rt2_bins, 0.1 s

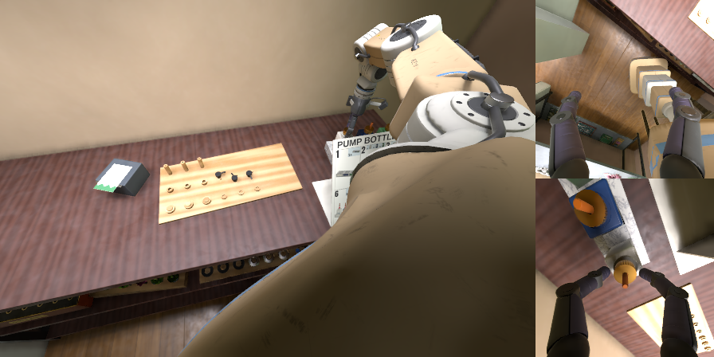R 248 -727 943, 0 0 -100, -38 92 0, 42, tips 0 -30 146, 0 29 147. L 355 311 1280, 0 0 -100, 0 -100 0, 126, tips 0 75 146, 0 -74 147. Base. Head -48 53. Camera 65 -57 1466, 40 -44 -80, -74 -67 0

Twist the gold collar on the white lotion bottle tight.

0 128 128 128 128 128 135 169 128 128 128 128 128 128 128 128 128 128 128 128 0 128 128 128 128 128 128 128 128 128 128 128
